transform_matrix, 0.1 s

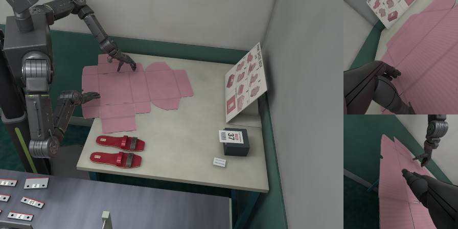R 242 -34 823, 13 5 -99, 62 77 12, 25, tips 46 87 62, 22 120 82, 3 128 85, -15 122 82, -33 102 73. L 505 220 833, 2 5 -100, -99 14 -1, 81, tips 13 11 103, 17 -86 105, 3 -90 105, -11 -90 102, -24 -88 86. Base. Camera 248 -1333 2045, 24 66 -71, 95 -29 6
right matrix: -0.771 0.623 0.131 0.242 0.633 0.772 0.052 -0.034 -0.069 0.123 -0.990 0.823; gripper: 0.025; thumb: 0.046 0.087 0.062; index: 0.022 0.120 0.082; middle: 0.003 0.128 0.085; ring: -0.015 0.122 0.082; little: -0.033 0.102 0.073
left matrix: -0.136 -0.991 0.022 0.505 -0.989 0.137 0.055 0.220 -0.057 -0.014 -0.998 0.833; gripper: 0.081; thumb: 0.013 0.011 0.103; index: 0.017 -0.086 0.105; middle: 0.003 -0.090 0.105; ring: -0.011 -0.090 0.102; little: -0.024 -0.088 0.086
base: 0.000 0.000 0.000

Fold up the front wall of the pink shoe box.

right matrix: -0.761 0.632 0.147 0.180 0.648 0.752 0.125 0.011 -0.031 0.190 -0.981 0.810; gripper: 0.024; thumb: 0.047 0.087 0.063; middle: 0.003 0.129 0.085; little: -0.034 0.104 0.071
left matrix: -0.170 -0.985 0.038 0.507 -0.985 0.169 -0.026 0.207 0.019 -0.042 -0.999 0.827; thumb: 0.013 0.010 0.103; index: 0.017 -0.089 0.104
